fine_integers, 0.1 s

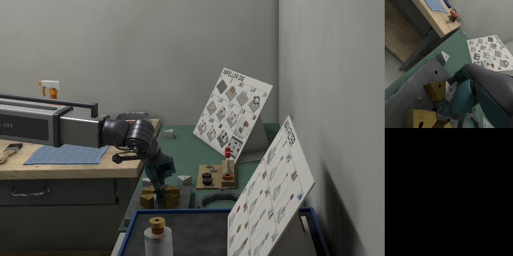R 534 -343 944, 17 -14 -98, 61 79 -1, 25, tips 15 16 122, 15 78 123, 7 34 80, -8 30 73, -18 31 66. Base. Camera -192 -1687 1573, 51 81 -28, 84 -54 -4
53450,-34346,94426,9496,27733,-1136,2508,1479,1622,12174,1536,7847,12305,697,3412,8000,-801,2952,7312,-1759,3124,6555,0,0,0

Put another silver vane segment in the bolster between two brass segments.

53383,-34464,94737,9497,27733,-1136,2546,1466,1653,12145,1534,7850,12305,598,3441,8237,-879,3098,7628,-1835,3224,6778,6,7,0
